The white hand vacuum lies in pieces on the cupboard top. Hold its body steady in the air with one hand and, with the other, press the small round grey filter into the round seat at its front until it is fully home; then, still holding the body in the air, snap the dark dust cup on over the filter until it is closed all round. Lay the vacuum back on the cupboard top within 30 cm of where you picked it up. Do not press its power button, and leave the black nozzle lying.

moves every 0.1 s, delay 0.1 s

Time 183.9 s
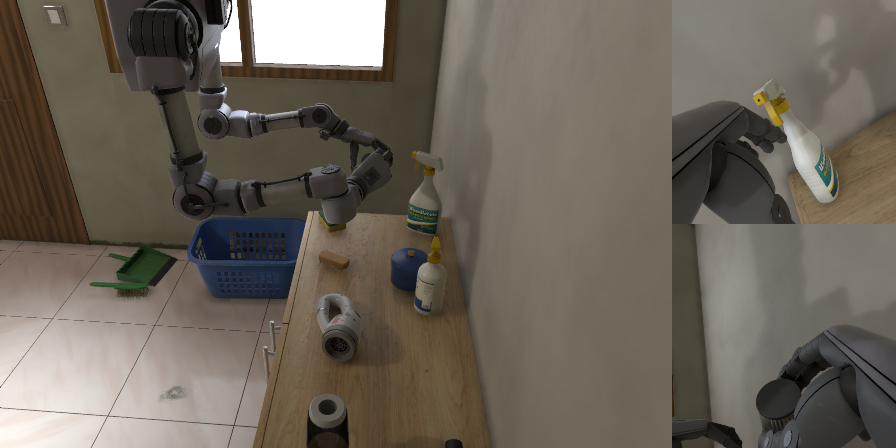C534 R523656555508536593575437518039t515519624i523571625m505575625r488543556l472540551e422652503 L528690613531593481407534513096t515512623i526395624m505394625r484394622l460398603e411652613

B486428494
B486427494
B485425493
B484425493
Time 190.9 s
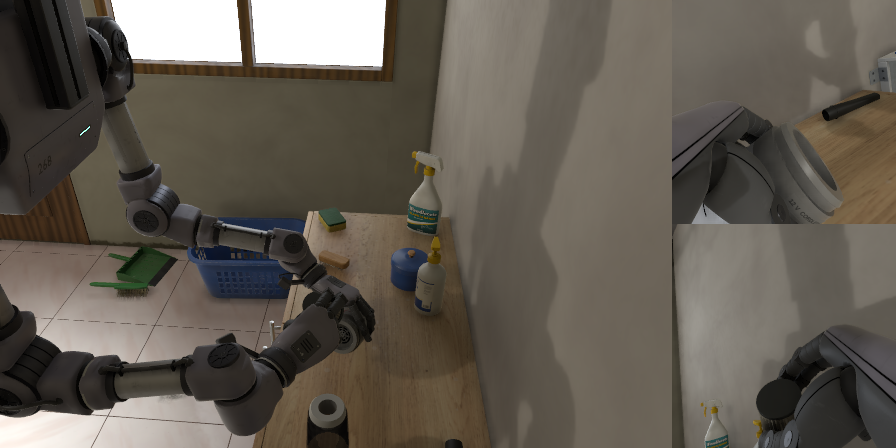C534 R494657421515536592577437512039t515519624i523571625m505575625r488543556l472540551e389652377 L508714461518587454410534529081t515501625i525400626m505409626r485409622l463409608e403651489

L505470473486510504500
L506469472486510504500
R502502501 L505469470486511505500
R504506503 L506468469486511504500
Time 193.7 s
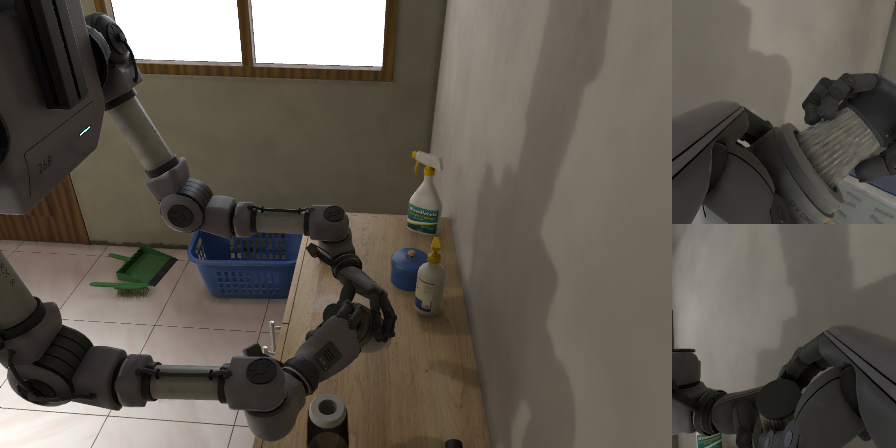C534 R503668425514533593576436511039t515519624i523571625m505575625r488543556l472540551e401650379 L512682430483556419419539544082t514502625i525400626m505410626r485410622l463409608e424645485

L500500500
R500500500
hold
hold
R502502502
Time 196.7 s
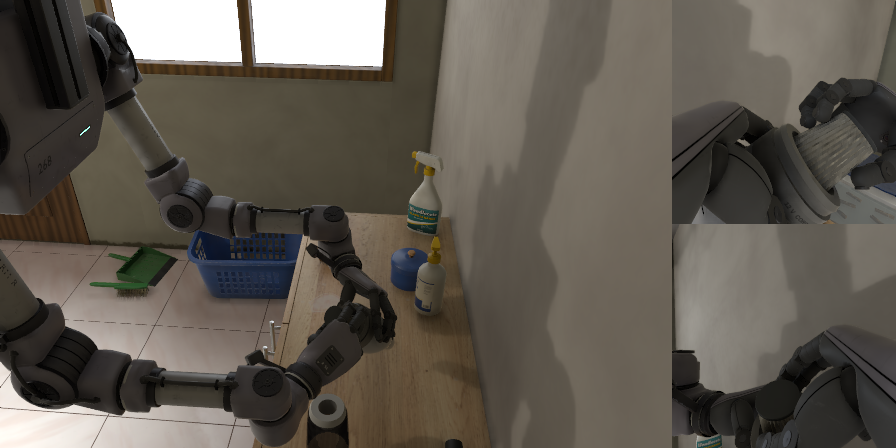C534 R503669426516533593574434510043t516516624i523572625m505577625r488543556l472540551e401650379 L512682430483556419419539543081t508500625i525401626m505408626r485407622l463408608e424645485

Rt500498500i500503500m500503500 Li500515503r501504500
R498497496t500494500i501507500m500506500r500499503l500499502
R497494491500499501500t500492500i501510500m500509500r500498506l501498505
R494491484499500504500t499491500i501511500m500510500r500497507l501498506 Lt504469501i499519503r501504500
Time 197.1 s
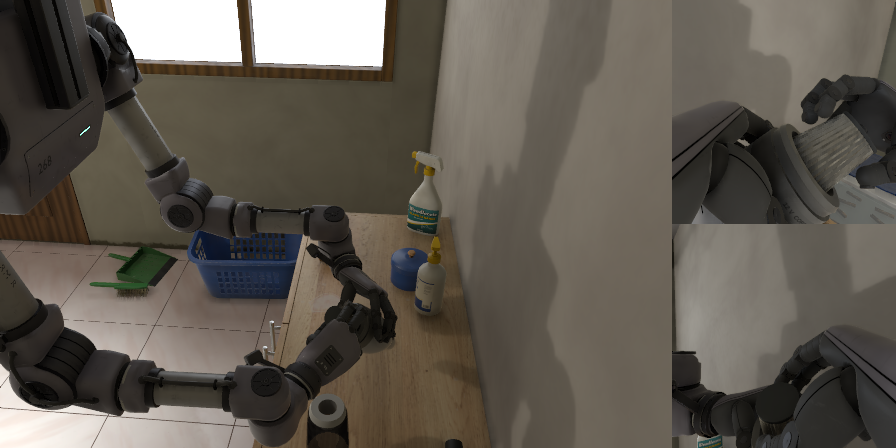C534 R503668425516533593574434510048t516514624i523576625m505580625r488543557l472540551e401650378 L512682430483556419419539544081t508499625i525399626m505408626r485407622l462408608e424645485

R491489477497501507500t499491500i501511500m500511500r500499505l500499505
R486489467496502511500t499490500i501511500m500511500r500500504l500500504
R484492460495502514500t500490500i501511500m500511500 Li499514503
R486508461494502515500t500492500i501508500r500500502
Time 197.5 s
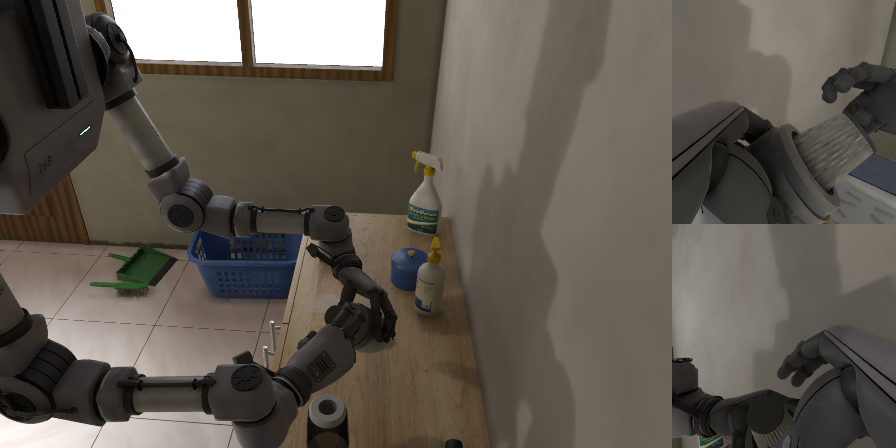C534 R499664415514538592581442512073t515503624i524590625m505593625r489540564l473538558e394651372 L512682430483556419419539544079t508500625i525403627m505408626r485407622l462408608e424645485

R490525467494502515500m500503500
R496538476495502516500m500499500 Li499518503
R501545484495502516500
R507547490494502515500m500499500
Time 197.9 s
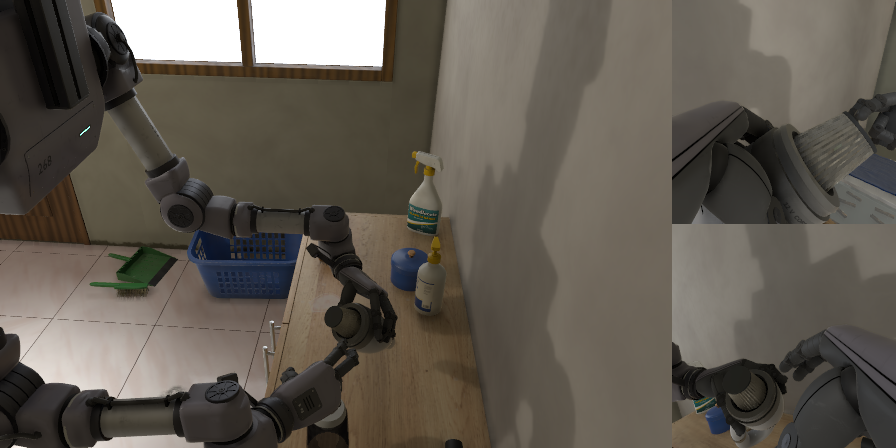C534 R494675400505549587593466513089t515495624i525598625m505599625r489540566l473538559e391650362 L512682430483556419419539544081t508500625i525401626m505408626r485407622l462408608e424645485

R509547492493503515500
R510548491493503515500 Li499515503
R510545490494502515500
R509537490495502513500
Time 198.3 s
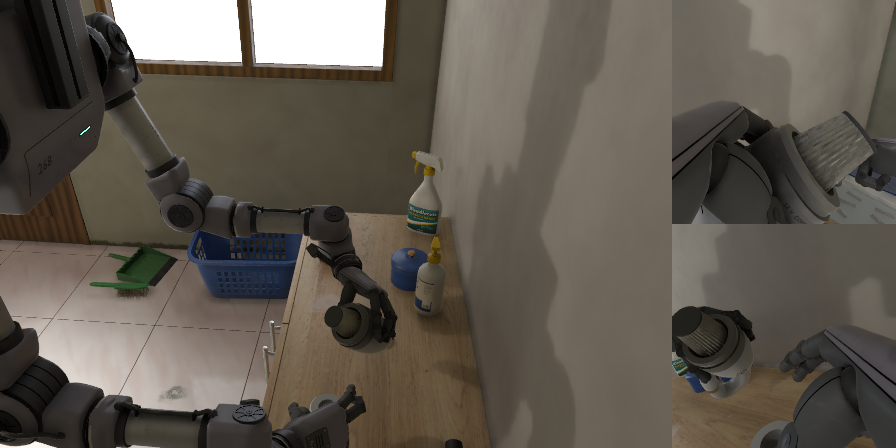C534 R497693396498555583598485512088t515495624i525598625m505599625r489540566l473538559e398649365 L512682430483556419419539544081t508500625i525401626m505408626r485407622l462408608e424645485

R506527491495501510500 Li499519503m500510499
R502514494
hold
Li499514503
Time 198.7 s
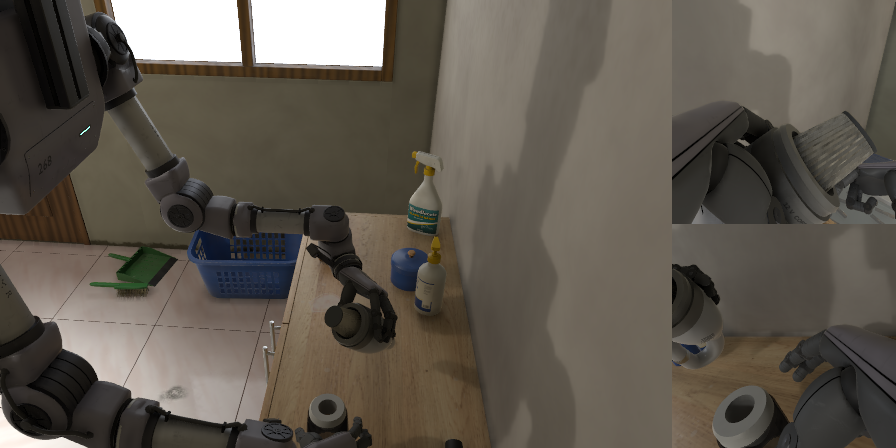C534 R499705393491559580599500512088t515495624i525598625m505599625r489540566l473538559e406648365 L512682430483556419419539544080t508500625i525402627m505408626r485407622l462408608e424645485

R500500500500501500500
hold
Lt504468501i499518503
hold
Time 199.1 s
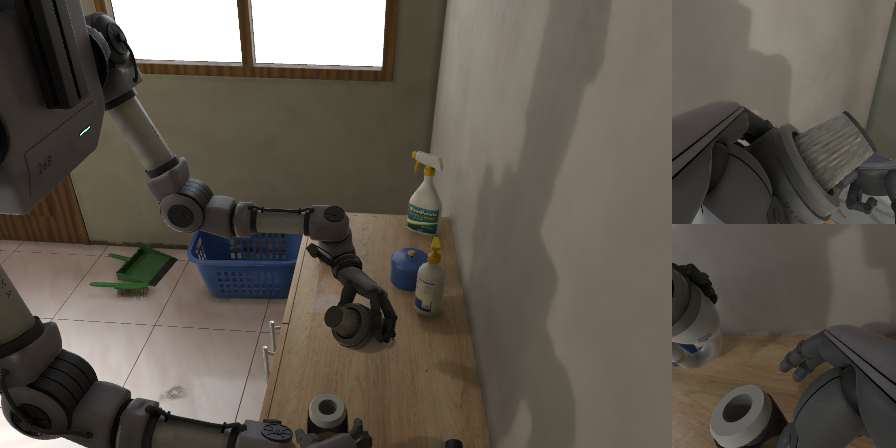C534 R499705393491559580599500511088t515495624i525598625m505599625r489540566l473538559e406648365 L512682430483556419419539544081t508500625i525399626m505408626r485407622l462408608e424645485

Rt500499500i500501500r500499501
Rt500497500i500504500m500502500r500498513l501498506
Rt500495500i500505500m500505500r500507537l500500526
Rt500494499i501505499m500507500r497544553l496524546
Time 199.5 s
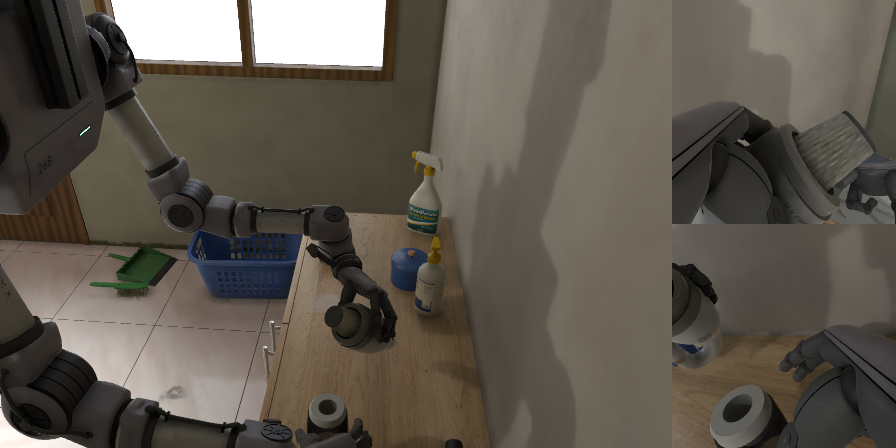C534 R499705393491559580599500511093t515493624i526601625m505600626r489538574l473536563e406648365 L512682430483556419419539544080t508500625i525401626m505408626r485407622l462408608e424645485

Ri500503499m500506500r495561542l489555540
Rr496552518l488559518
Rr498524501
Rr499513498l496518494
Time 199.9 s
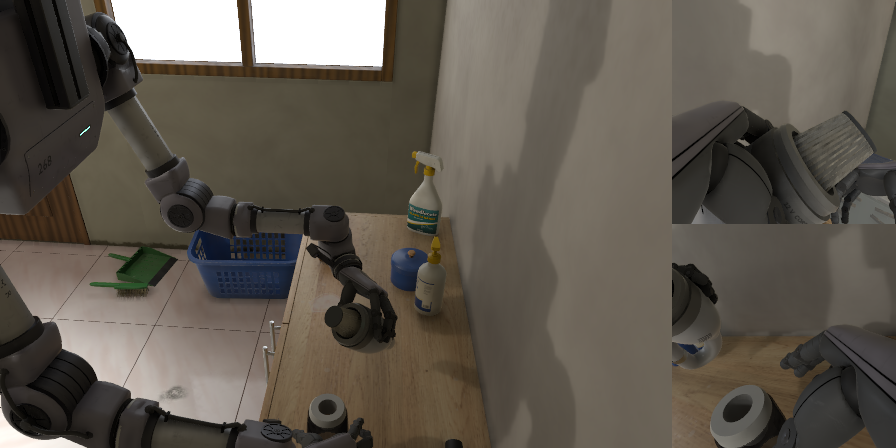C534 R499705393491559580599500511096t515488623i526603625m505606626r485593624l464584610e406648365 L512682430483556419419539544080t508500625i525401626m505408626r485407622l462408608e424645485

R500501502t500503501i500499500m500498500r500504498l499505498
R500510510t500505502i500501500m500499500r500502499
R499519520t500503501i500501500m500497500
R498522527i500502499
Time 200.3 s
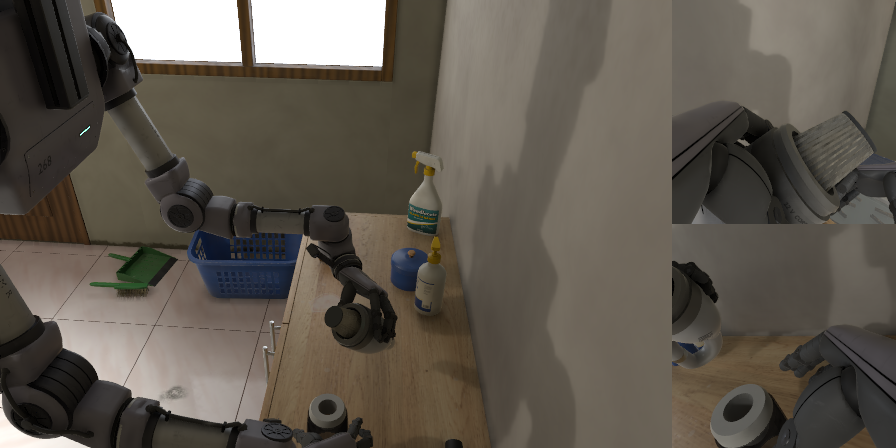C534 R499708395491559580599500511096t515491624i525601626m505605626r484603622l461600604e407648368 L512682429483556419419539544080t508500625i525401626m505408626r485407622l462408608e424645485

R498520527m500498500
R498517522
R499512516
R499506508
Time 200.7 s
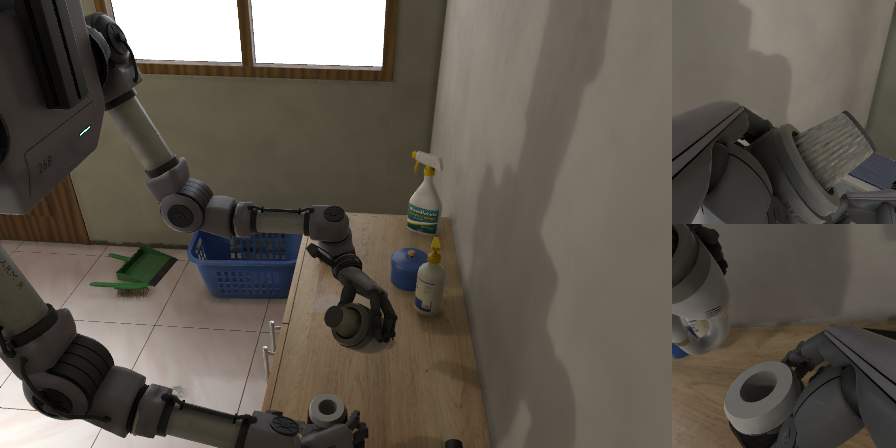C534 R498715405491559580599500511096t515491624i526602625m505603626r484603622l461599605e410648373 L512682430483556419419539544080t508500625i525401626m505408626r485407622l462408608e424645485

hold
hold
hold
Rt500502500i500497500m500499499r500499500l500499501
Rt500505500i499494500m500496499r500495500l501496502
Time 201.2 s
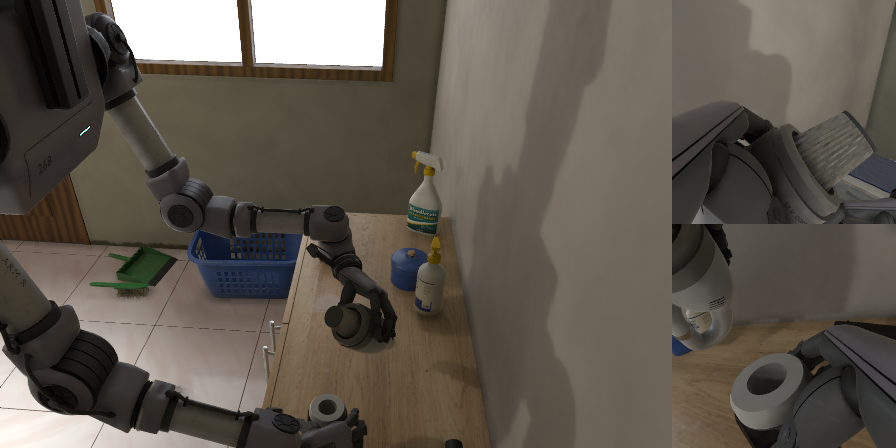C534 R498717407491559580599500511096t515491624i526602625m505603626r484603622l461599605e410648375 L512682430483556419419539544080t508500625i525401626m505408626r485407622l462408608e424645485

Rt500505500i499494500m500495500l501497501
Rt500505500i499495500m500494500r500495500
Rt500505500i499494500m500494500r500495500l501497501
Rt500505500i499494500m500495500r500495500l501496502
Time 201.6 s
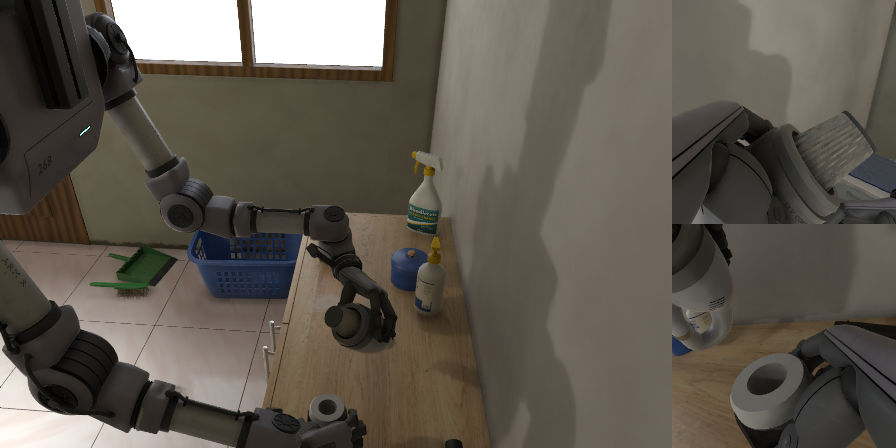C534 R498717407491559580599500511083t515498624i525594625m505597625r485597622l462593607e410648375 L512682430483556419419539544080t508500625i525401626m505408626r485407622l462408608e424645485

Rt500505500i499494500m500494500r500495500l501495502
Rt500505500i499494500m500494500r500495500l501495501
Rt500505500i499494500m500495500r500495500l501495500
Rt500501500i500499500m500500501r500495500l501496500
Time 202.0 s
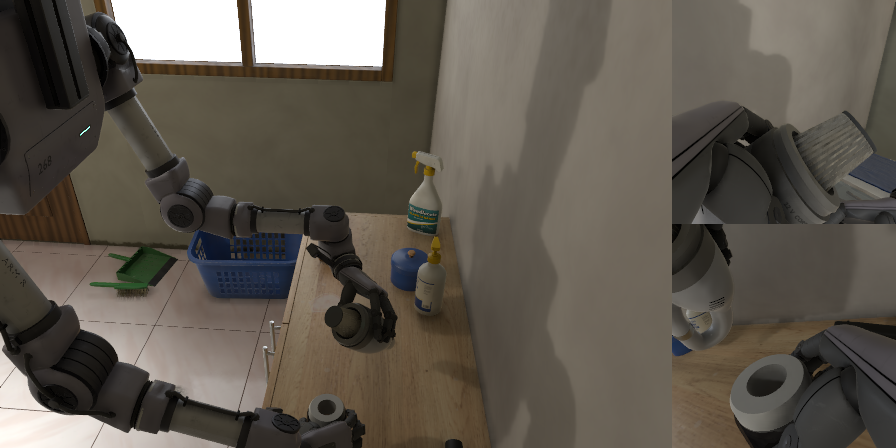C534 R498717407491559580599500511072t515502624i524588625m505590625r485590622l464586610e410648375 L512682430483556419419539544080t508500625i525401626m505408626r485407622l462408608e424645485

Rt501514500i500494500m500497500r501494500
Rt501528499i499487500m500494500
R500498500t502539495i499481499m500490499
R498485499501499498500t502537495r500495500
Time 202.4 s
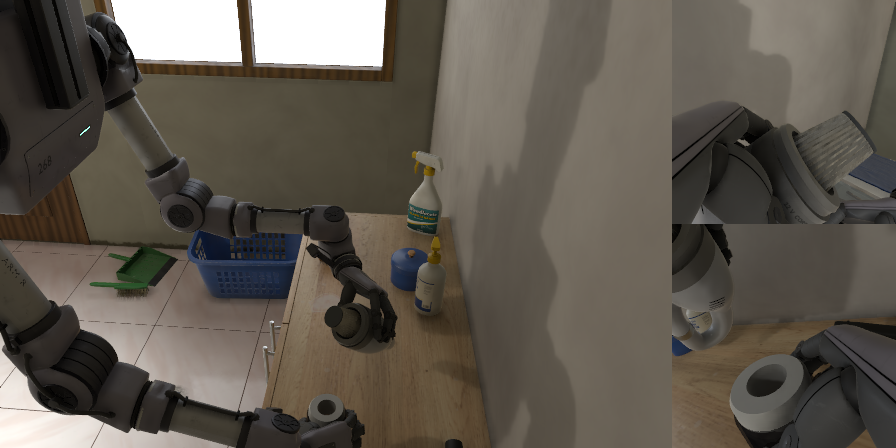C534 R498717407491559580599500511070t515504624i524588625m505590625r486588622l464583610e410648375 L512682430483556419419539544080t508500625i525401626m505408626r485407622l462408608e424645485

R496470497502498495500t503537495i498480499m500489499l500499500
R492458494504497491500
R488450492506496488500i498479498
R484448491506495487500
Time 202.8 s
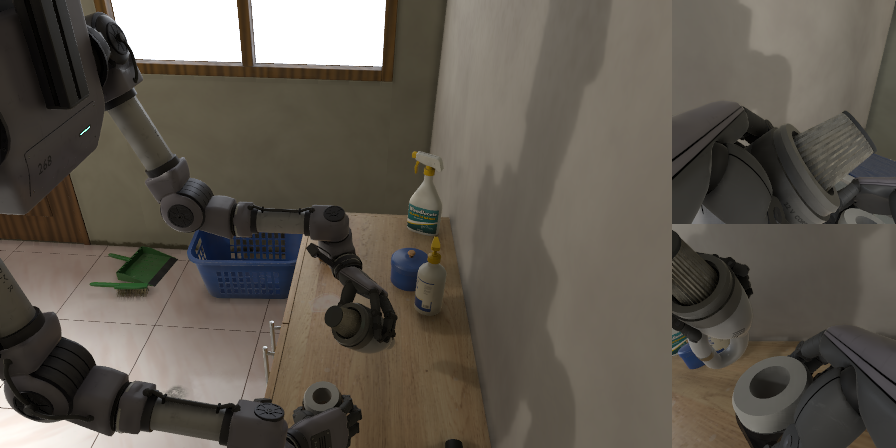C534 R496703405494557582599490514068t514505625i524588626m505590625r486587622l465582610e402650373 L512682430483556419419539544080t508500625i525401626m505408626r485407622l462408608e424645485

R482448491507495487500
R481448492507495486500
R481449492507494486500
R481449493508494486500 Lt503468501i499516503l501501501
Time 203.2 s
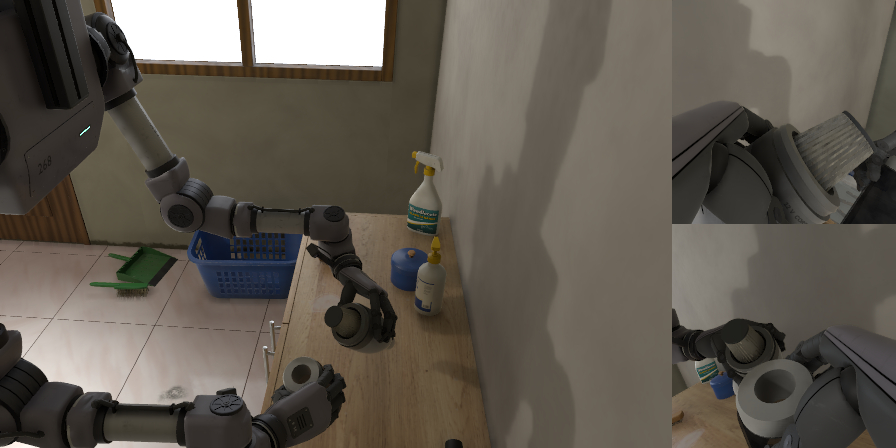C534 R487679401499550587593467519068t514505625i524588625m505589625r486586622l465582610e387650362 L512682430483556419419539544080t508500625i525401626m505408626r485407622l462408608e424645485

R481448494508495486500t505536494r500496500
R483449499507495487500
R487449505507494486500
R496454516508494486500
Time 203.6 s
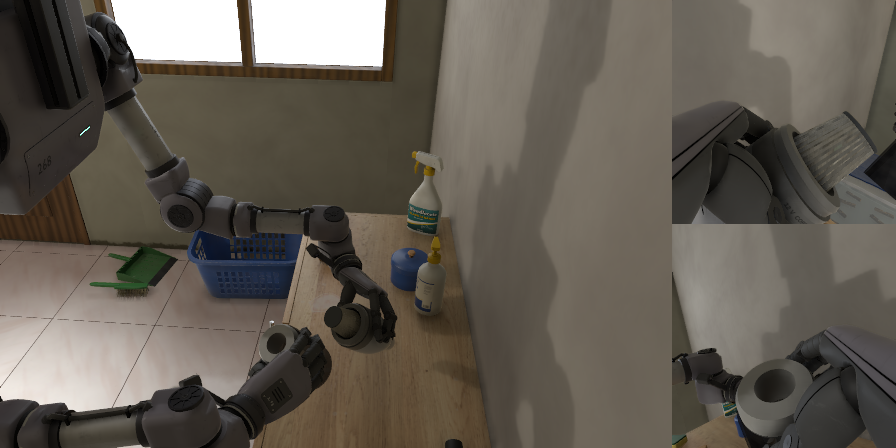C534 R480657401501541591582448522068t515505624i524588625m505589625r486585622l465582610e380647351 L512682430483556419419539544082t508501625i525399626m505408626r485407622l462408608e424645485

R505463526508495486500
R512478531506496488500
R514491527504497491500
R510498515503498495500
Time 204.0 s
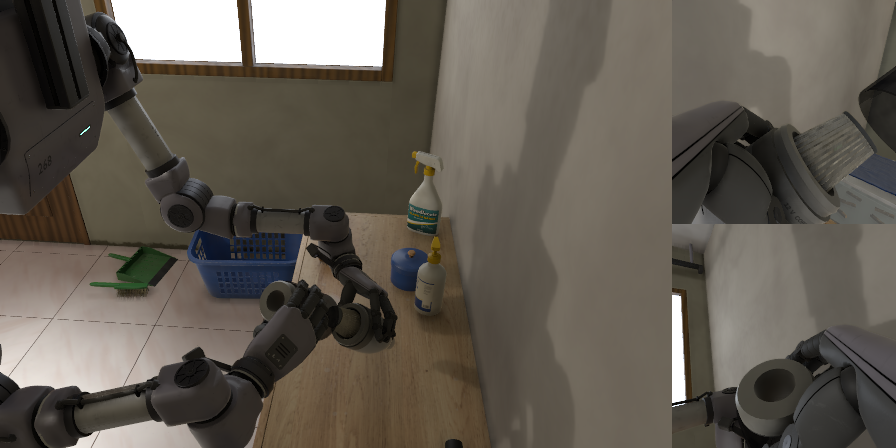C534 R484646412502532595571433522068t515505624i524588625m505589625r486585622l465582610e386650361 L512682430483556419419539544082t508501625i525399626m505408626r485407622l462408608e424645485

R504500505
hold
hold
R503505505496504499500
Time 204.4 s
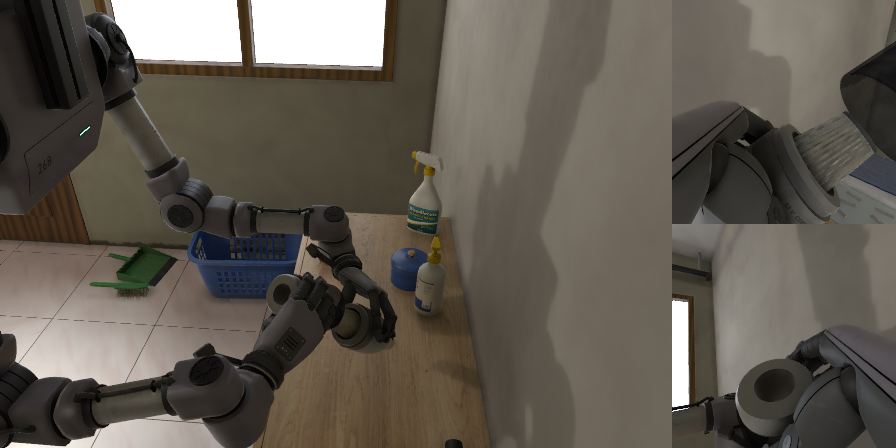C534 R484646414502531595570431521068t515505624i524588625m505589625r486585622l465582610e388650362 L512682430483556419419539544082t508501625i525399626m505408626r485407622l462408608e424645485

R506510510492508497500
R508513515490510496500
R509514515489511496500
R508512513490510497500
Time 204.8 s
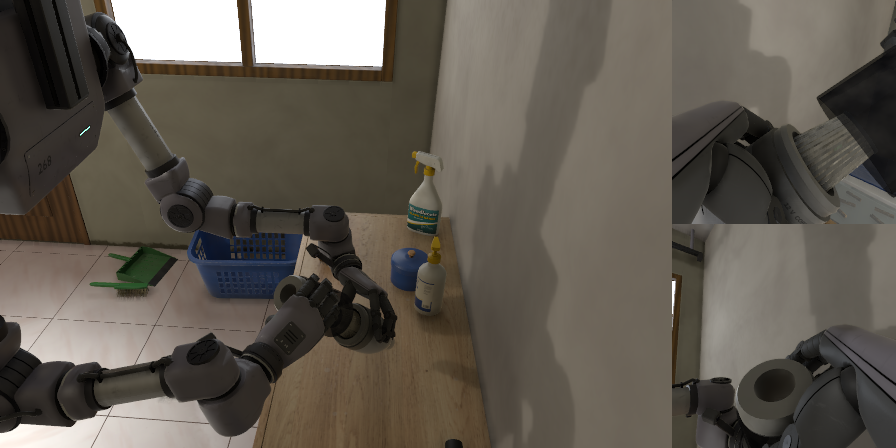C534 R488652419515543589569431521068t515505624i524588625m505589625r486585622l465582610e385652374 L512682430483556419419539544082t508501625i525399626m505408626r485407622l462408608e424645485

R506510510492508497500
R506507506496505498500
R505506502
R505504499
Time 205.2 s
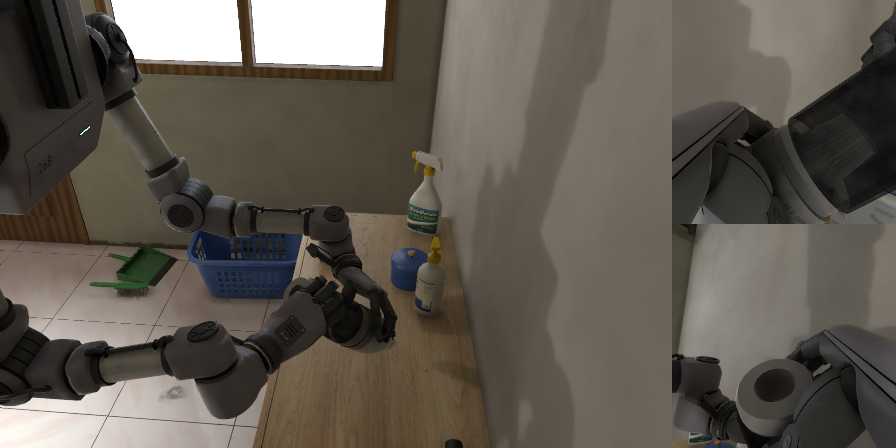C534 R491656421524549584569431521068t515505624i524588625m505589625r486585622l465582610e384652382 L512682430483556419419539544082t508501625i525399626m505408626r485407622l462408608e424645485

R504502497
R505503496502498500500 Li498519503m501510498l501501500
R505504496504496501500
R507505496505494502500 Ll502501500
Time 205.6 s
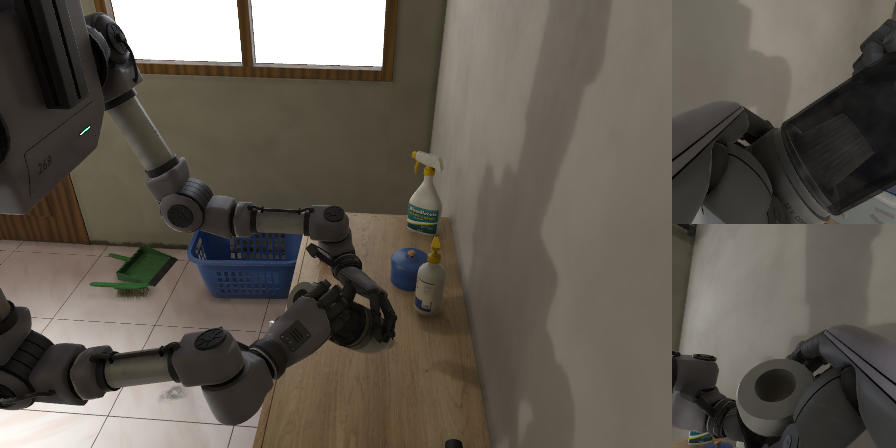C534 R492657420521546586569430521068t515505624i524588625m505589625r486585622l465582610e387652378 L512682430483556419419539544081t508501625i525402627m505408625r485407622l463409608e424645485

R507505497506494502500 Li498515503r501505500l501500500
R505503498504496501500 Ll501500501
Ll501500501
Li498519503l502501501
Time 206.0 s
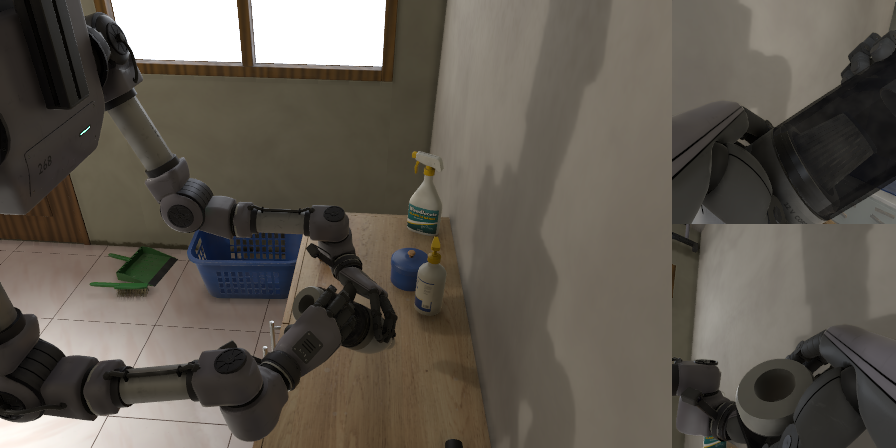C534 R494658420515542590569430521068t515505624i524588625m505589625r486585622l465582610e391651374 L512682430483556419419539544082t508500625i525399626m505408625r485407622l462407608e424645485

hold
R500501500
R501504502499501498500 Li498515503l502503501
R502508505499502497500
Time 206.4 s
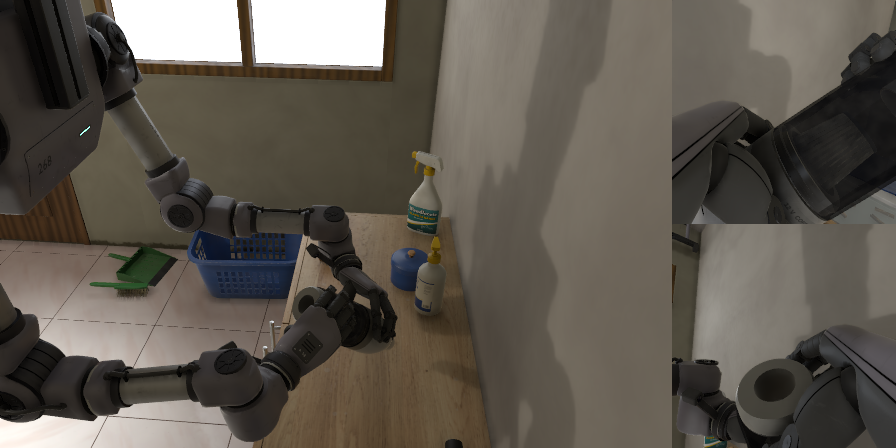C534 R494659420515542590568430521068t515506624i524588625m505589625r486585622l465582610e391651374 L512682430483556419419539544080t508501625i525403627m505408625r485408622l462408608e424645485

R503511507499504496500
R503512508499504495500 Lt504467501i498517503l502503501
R504513508499504496500 Lt508467501i499516503m500511499l500503501
R505513508499503497500t499536495i498479499r500496500
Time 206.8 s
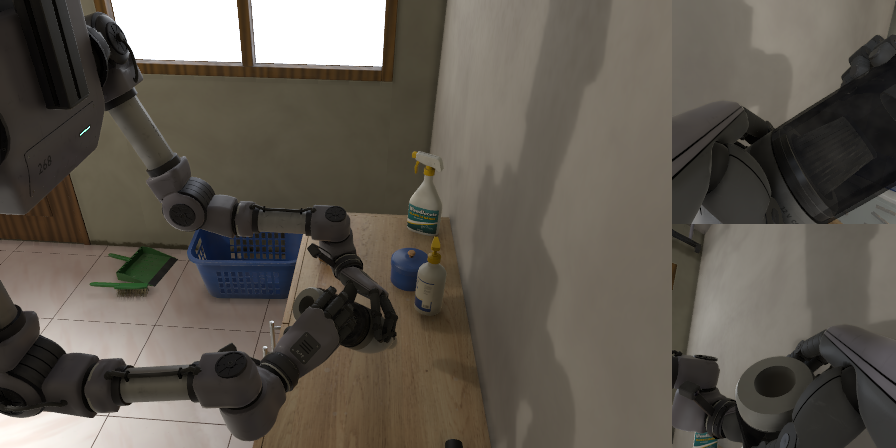C534 R495662422522541588564426519068t520506624i524589625m505590625r486584622l465582610e390652377 L513683431483557419419539544082t504502624i525402627m505409625r485408622l462407608e425645486

R506513507
R506512506499502499500
Rr500495499
hold
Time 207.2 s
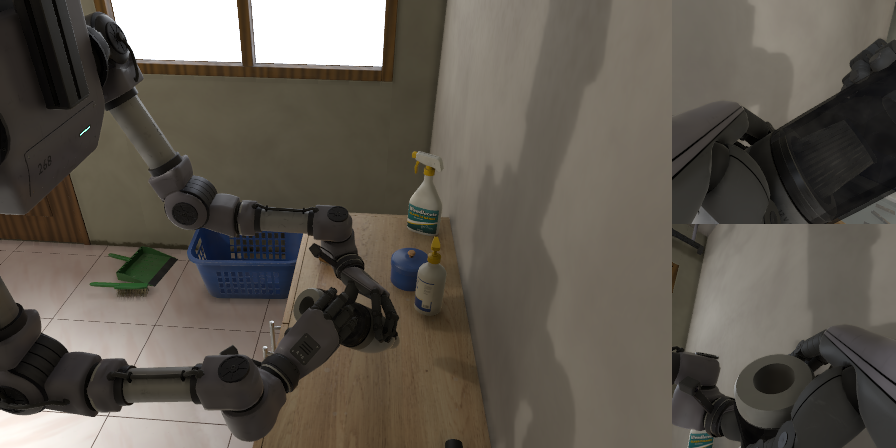C534 R495663423524541588562424518068t522506625i524589625m505589625r486583622l465582610e391652377 L513683432483557419419538544081t502502623i525402627m505410626r485408622l462406607e426644486

hold
R502503501500501502500
R499498498500500503500 Li499514502l500503501
R497495497
R496494497500500502500
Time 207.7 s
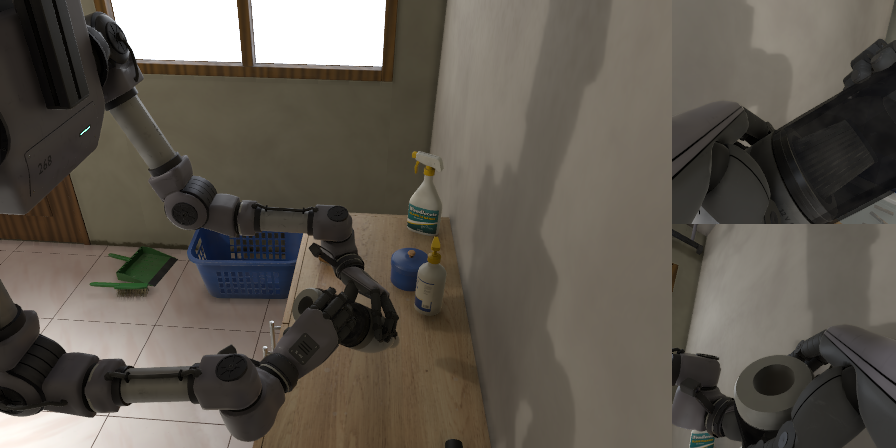C534 R494662422523541588564425519068t520506625i524589625m505589625r486583621l465582610e390652377 L513683431482556419419539545081t504502624i525402627m505410626r485408622l462407608e425645486

R497495499 Lm500508499r500502500l500502501
R498496499t500536494
R499498500500500500500 Lt506465502r500501500l499500500
hold
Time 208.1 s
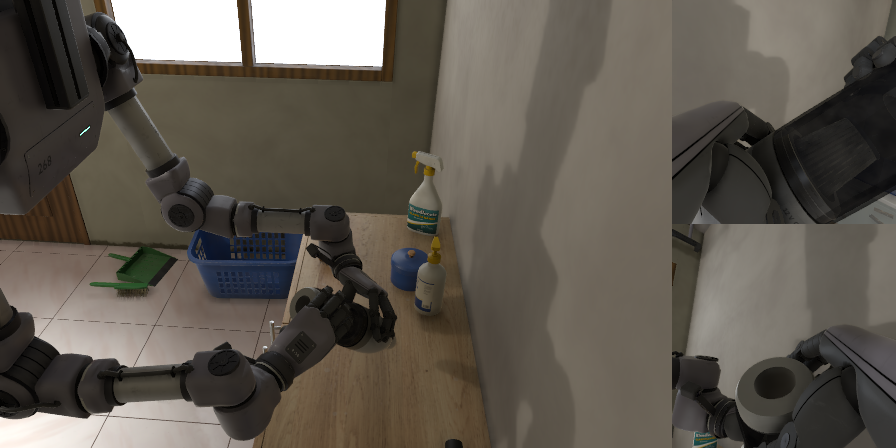C534 R493660420521542588565427519068t518506625i524589625m505590625r486584621l465582610e388652376 L512682430483556419420540544082t507503624i525402627m505411626r485409622l463409608e424645485

Rt503536494r500495500
hold
Rt502527497i499484499m500492499r500496500 Lt505465502i499515503
R500500501t500509500i500495500m500497500r500499500
Rt499500500i500501500m500501500r500500499
Rt500499500r500501500l500501500 Li500514502r501504500
Ri500501500m500501500r500501500l500502500
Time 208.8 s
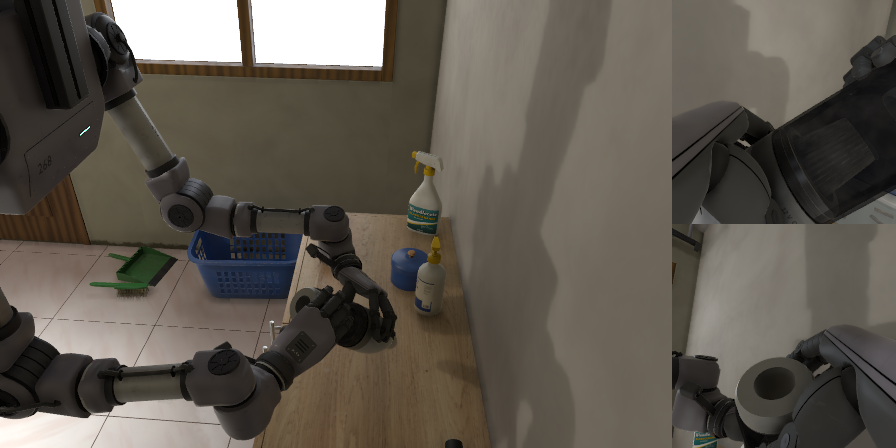C534 R493660421521542588565427519071t517504625i524590625m505591626r486585621l465582610e389652376 L512682430483556419419540544081t505502624i525402627m505409626r485408622l462407608e424645485

Rt501500500m500501500r500501500
R499499499t500498500i500502500m500503500r500503500l499503500 Lt504467501i500512502m500511498r501506500
R499498495t499493500i501506500m500507500r499508500l499504500
R499497488t498490500i501509500m500509500r499513500l498509497
R501493477t498490500i501510500m500510500r499514500l497512496 Lt503468501i500514502
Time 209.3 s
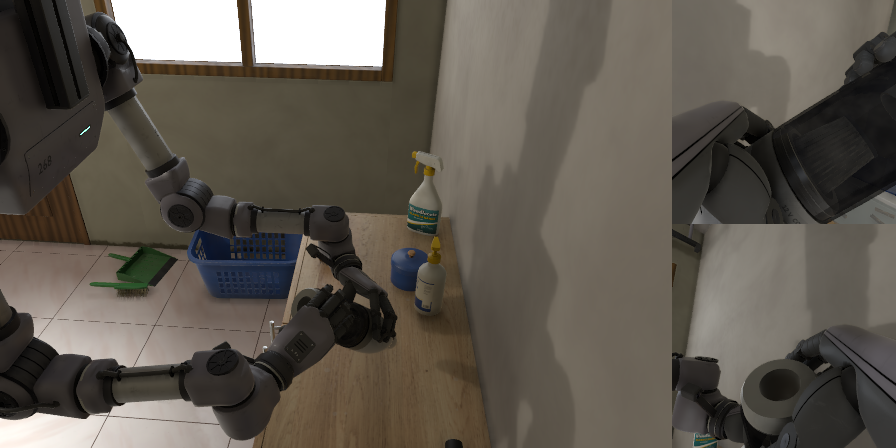C534 R493659420521542588565427519078t517501625i525593625m505595626r485589621l464587609e388652375 L512682430483556419419539544080t506501624i525403627m505409626r485408622l462407608e424645485

R501488469t499493499r499510500l498508497 L500501501
R495478464m500503500 L499509508503498499500t502469501i500514502l501502501
R488470466r500501500l499505498 L498518517505496498500i500513502l501502501
R485471471 L496526525509493497500t501468501i500512502l501502501
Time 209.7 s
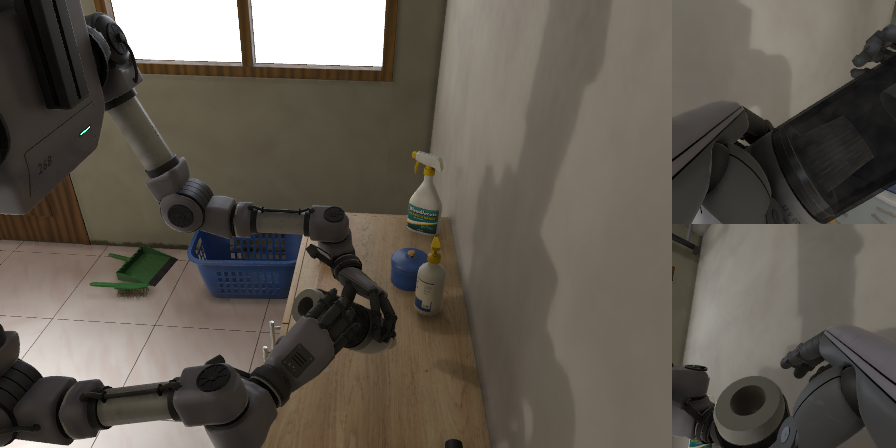C534 R492652406521542588565427519096t516490624i526603625m505604626r484604622l461597606e386649357 L512684432486558420419539543079t505501624i525404627m505409625r485408622l462407607e422646486

R488476479 L496529529512491496500i500512502l501502501
R494487489 L496529530514490495500i500512502l501502501
L496531532515489494500t502468501i500513502l501502501
L496532531514489494500i500513502l501502501
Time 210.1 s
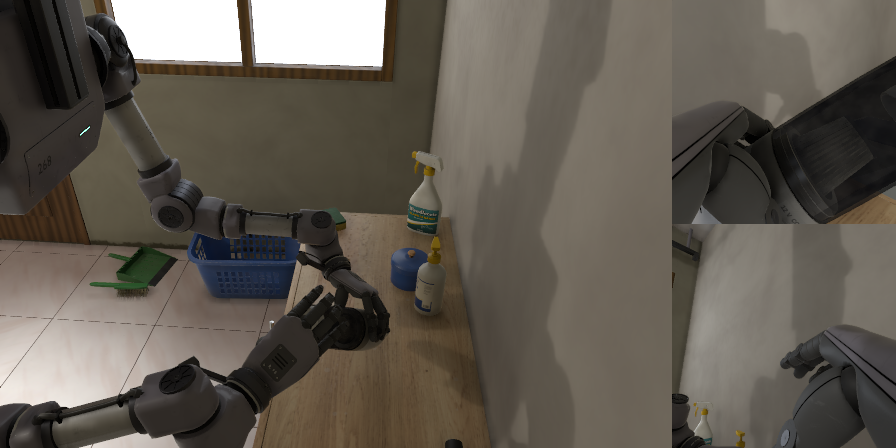C534 R488644398521542588565427519096t516490624i526603625m505604626r484604622l461599605e382646347 L511696442497570428416537539080t504501624i525403627m505408625r485407621l462406607e416648489

L496532531514489495500i500513502l501502501
R500500500 L496534532515489495500t502469501i500513502l501502501
L497534532515489494500i500512502l501502501
L497535530514490495500t501469501i500512502l501502501
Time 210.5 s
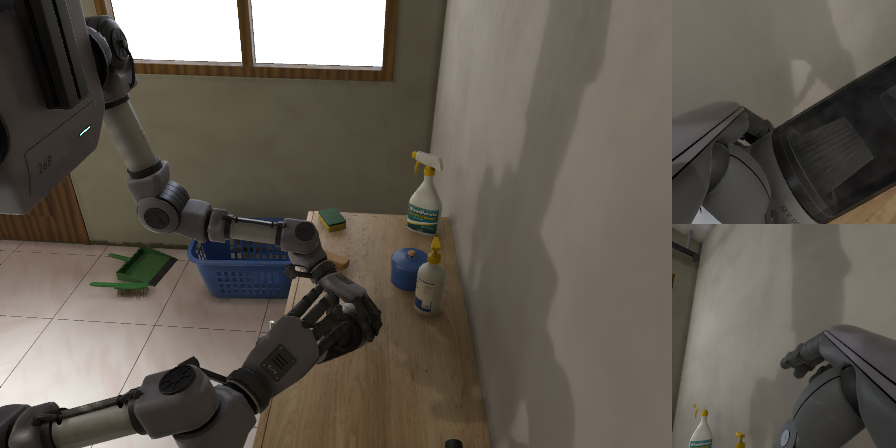C534 R488644399521542588565427519096t516490624i526603625m505604626r484604622l461599605e382646347 L509710456513583445413536533080t504501624i525404627m505408625r485407621l462406607e408650491

L497535528513490495500i500512502l501502501
L498529520511492496500i500513502l501502501
L498525514509494497500i500513502l501502501
L499518507506496498500i500513502l501502501
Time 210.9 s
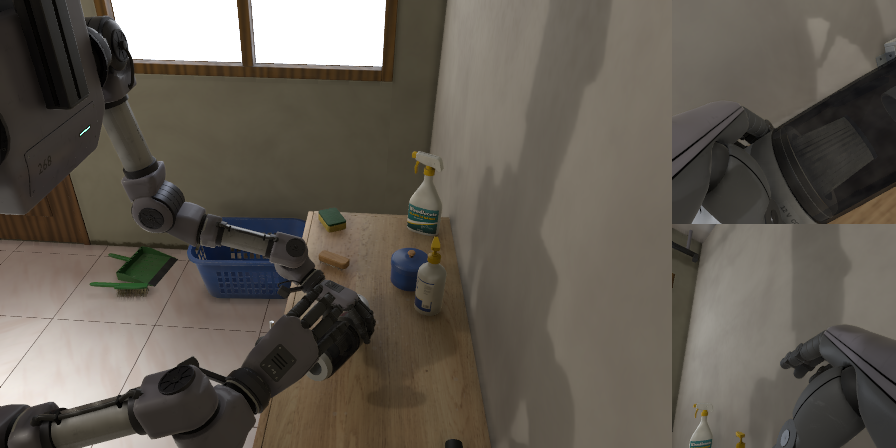C534 R487644399521542588565427519096t516490624i526603625m505604626r484604622l461599605e382646347 L509725468526589464411537528080t504501624i525403627m505408625r485407621l462406607e405651492

L500512504504497499500i500512502l502502501
L501506501503498499500i500512502l502502501
Li500512502l502502501
Li500513502l502502501
